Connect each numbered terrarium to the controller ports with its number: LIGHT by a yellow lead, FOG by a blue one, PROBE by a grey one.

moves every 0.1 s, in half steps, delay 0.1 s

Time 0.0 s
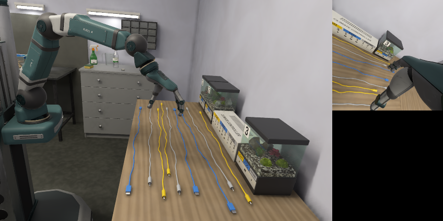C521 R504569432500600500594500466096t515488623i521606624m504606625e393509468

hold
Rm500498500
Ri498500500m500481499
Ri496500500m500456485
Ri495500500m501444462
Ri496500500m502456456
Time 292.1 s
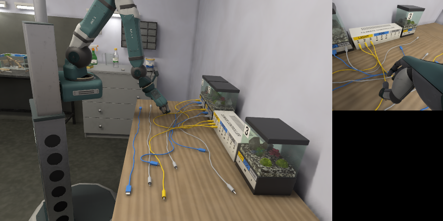C521 R504601511521584551564527428010t517530606i517565608m507544574e446466504

B500500528
R500500502 B500500535
B500500542
B500500548
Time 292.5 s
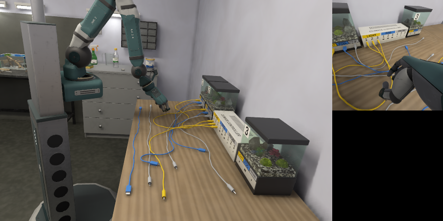C521 R503601520517584552570527434010t517530606i517565608m507544574e446466509

B500500555
B500500561
B500500567
R499500502 B500500571
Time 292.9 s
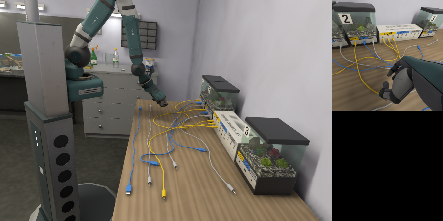C521 R498601537508584554579527446010t517530606i517565608m507544574e443466518

B500500575
B500500578
B500500581
B500500583
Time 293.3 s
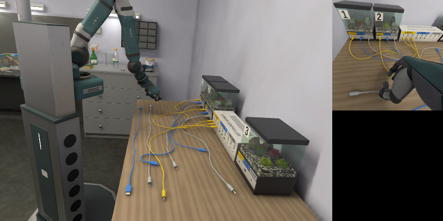C521 R486601560496584555589527464010t517530606i517565608m507544574e438466529

B500500585
B500500585
B500500585
B500500584
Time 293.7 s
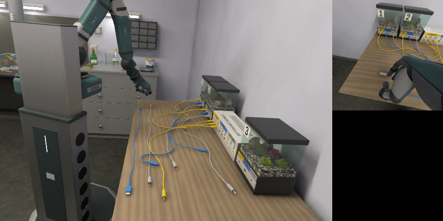C521 R468601582483584552595527488010t517530606i517565608m507544574e429466540

B500500582
B500500579
B500500575
B500500571
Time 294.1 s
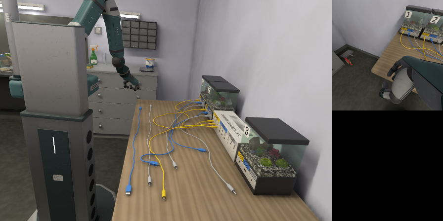C521 R448601597472584547596527508010t517530606i517565608m507544574e417466548

B500500567
B500500562
B500500556
R500498500 B500500549
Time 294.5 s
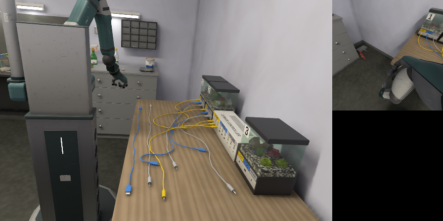C521 R423601608462584540591527530010t517530606i517565608m507544574e407466553

B500500543
R500500500 B501500536
B500500528
B500500520
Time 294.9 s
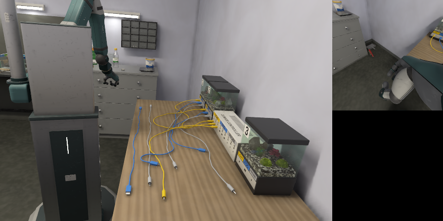C521 R409601611457584534587527542010t517530606i517565608m507544574e399466554

B500500512
R502500500
B505500495
B514499486
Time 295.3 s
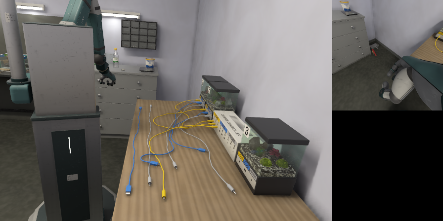C521 R404601612456584532585527546010t517530606i517565608m507544574e397466555

B524499477
B533499470
R500500500 B541498463
B549498455
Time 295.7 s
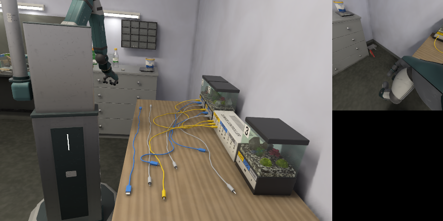C521 R409601620458584535587527540010t517530606i517565608m507544574e398466563

B555497450
B560497445
R502500502 B565496440
B568496437
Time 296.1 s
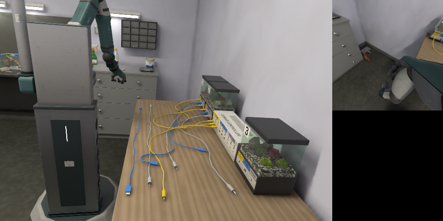C521 R420601637464584541593527526010t517530606i517565608m507544574e401466583

B570495435
B570495435
B569496437
B567496439
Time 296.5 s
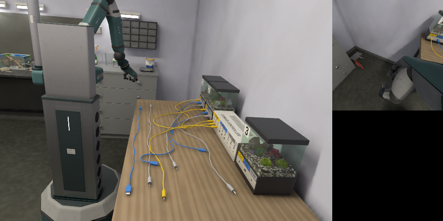C521 R437601655471584547596527510010t517530606i517565608m507544574e410466608

B564496440
B560496445
B554497452
R499500498 B547497458
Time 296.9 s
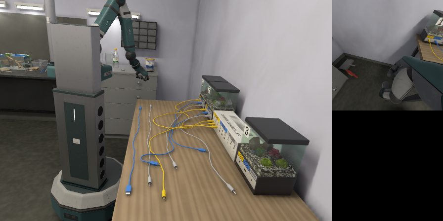C521 R461601673481584551596527490010t517530606i517565608m507544574e423466629

B539498464
B531498473
B522499482
B512499491
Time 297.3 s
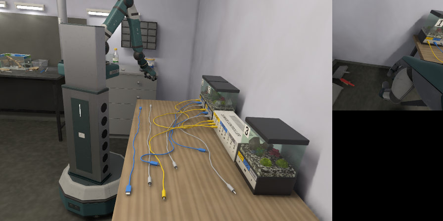C521 R476601680487584553594527479010t517530606i517565608m507544574e433466641

R497498500 B504499496
B500499493
B499499486
B500499477
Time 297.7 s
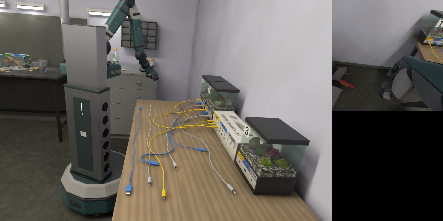C521 R478601682488584554594527478010t517530606i517565608m507544574e434466644

R501500499 B500499470
B500499465
B500499459
B500499452
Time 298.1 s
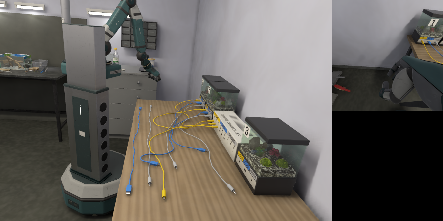C521 R484601674493584554592527471010t517530606i517565608m507544574e437466640

B500499447
R501500498 B499499442
B499499437
B499499431
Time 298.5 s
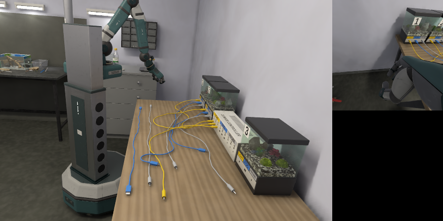C521 R493601660501584555586527457010t517530606i517565608m507544574e442466633

B500499427
B500499424
B499499421
B499499419
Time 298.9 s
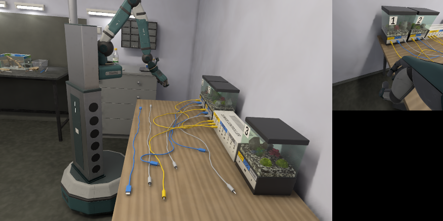C521 R502601637513584553575527439010t517530606i517565608m507544574e447466621

B499499416
B499499415
B499499415
R500500498 B499499415
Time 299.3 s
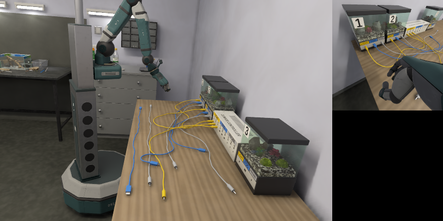C521 R506601609525584548558527423010t517530606i517565608m507544574e449466607

B499499415
B499499416
B499499418
B498498421
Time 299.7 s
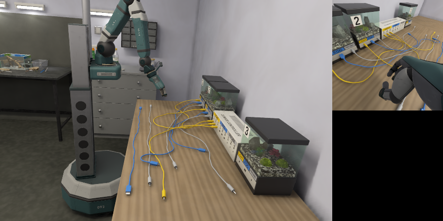C521 R504601579537584540536527411010t517530606i517565608m507544574e447466593

B498498424
B499498427
B499498431
B499498437
